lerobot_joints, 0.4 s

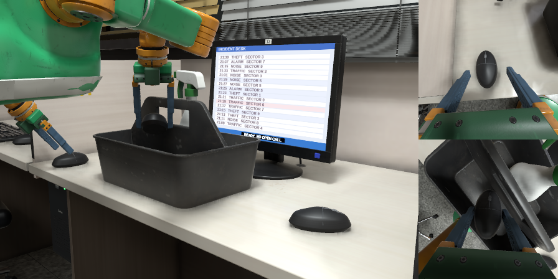R joints 76 -3 -76 81 -112 92 30, 364 80 158, 12 15 -98, 76 -65 -1, 60. L joints -48 50 38 94 -98 41 -31, 305 443 56, 63 -1 -77, 0 -100 0, 80. Torso joints 786. Camera -232 -710 299, 69 70 -18, 72 -70 -1
{"right_j1.pos": 75.8, "right_j2.pos": -3.1, "right_j3.pos": -75.5, "right_j4.pos": 80.9, "right_j5.pos": -111.9, "right_j6.pos": 92.4, "right_j7.pos": 30.3, "right_grip.pos": 75, "left_j1.pos": -47.5, "left_j2.pos": 49.6, "left_j3.pos": 37.7, "left_j4.pos": 94.4, "left_j5.pos": -98.0, "left_j6.pos": 40.7, "left_j7.pos": -31.5, "left_grip.pos": 100, "t1.pos": 785.6}

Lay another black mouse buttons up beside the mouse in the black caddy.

{"right_j1.pos": 66.1, "right_j2.pos": -2.3, "right_j3.pos": -83.4, "right_j4.pos": 76.5, "right_j5.pos": -119.9, "right_j6.pos": 80.7, "right_j7.pos": 27.9, "right_grip.pos": 68, "left_j1.pos": -32.9, "left_j2.pos": 51.2, "left_j3.pos": 23.9, "left_j4.pos": 80.2, "left_j5.pos": -93.7, "left_j6.pos": 37.7, "left_j7.pos": -41.8, "left_grip.pos": 100, "t1.pos": 785.7}
